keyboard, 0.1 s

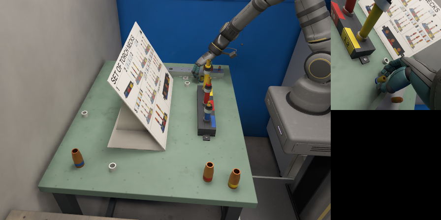R 161 601 947, 0 100 0, -97 0 -26, 26, tips 12 20 105, 20 59 106, 5 59 105. Base. Camera 627, 0 64 77, 100 0 0

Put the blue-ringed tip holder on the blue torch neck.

> x7 thumb 0 7 1 index 0 -6 0 middle 0 -6 0
